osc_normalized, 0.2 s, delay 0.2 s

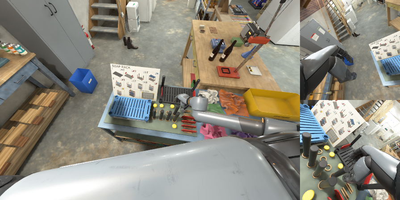R 435 -282 195, 0 0 -100, 99 13 0, 48, tips 17 14 124, 26 79 125, 6 79 124, -13 40 66. L 466 388 700, 0 0 -100, -100 0 0, 20, tips 17 -21 123, 26 -71 125, 6 -44 75, -13 -40 67. Base. Head -10 59. Camera 117 -11 856, 51 -9 -86, -17 -99 0

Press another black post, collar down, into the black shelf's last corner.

[0.000, 0.002, -0.073, 0.000, 0.000, 0.000, 0.23, 0.000, 0.006, 0.000, -0.007, -0.008, 0.000, 0.000, -0.007, 0.000, 0.000, 0.000, 0.000, 0.000, 0.000, 0.000, 0.000, 0.000, 0.000, 0.59, 0.000, 0.000, 0.000, 0.000, 0.000, 0.000, 0.000, 0.000, 0.000, 0.000, 0.000, 0.000, 0.000, 0.000, 0.000, 0.000, 0.000]
